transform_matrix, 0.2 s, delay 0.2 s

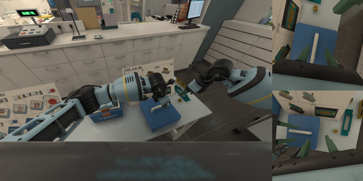R 454 -282 220, 28 24 -93, 65 -76 0, 50. L 420 -167 156, 13 -36 -92, -94 -34 0, 50. Base. Head 0 47. Camera 92 -1 621, 68 0 -73, 0 -100 0
right matrix: 0.703 0.654 0.278 0.454 0.608 -0.756 0.242 -0.282 0.368 -0.002 -0.930 0.220; gripper: 0.050
left matrix: 0.318 -0.939 0.134 0.420 -0.868 -0.345 -0.357 -0.167 0.381 -0.003 -0.925 0.156; gripper: 0.050
base: 0.000 0.000 0.000
head: 0.000 0.820

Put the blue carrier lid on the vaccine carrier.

right matrix: 0.703 0.654 0.278 0.454 0.608 -0.756 0.242 -0.282 0.369 -0.002 -0.930 0.219
left matrix: 0.316 -0.939 0.135 0.419 -0.867 -0.344 -0.360 -0.170 0.384 -0.003 -0.923 0.156
